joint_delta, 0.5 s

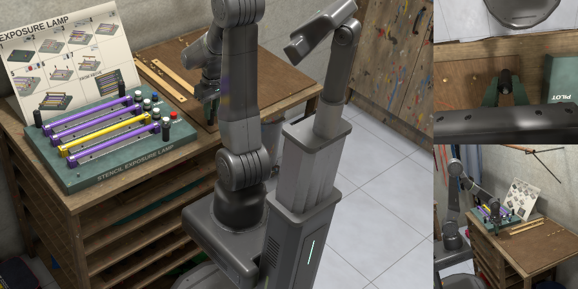R joints 13 20 113 0 48 -13, 368 -139 51, 0 0 -100, 0 100 0, 20. Torso joints 354. Base. Camera -704 769 1135, 57 -50 -65, -63 -78 5

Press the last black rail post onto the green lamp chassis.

R441430506502564558480 B500500500
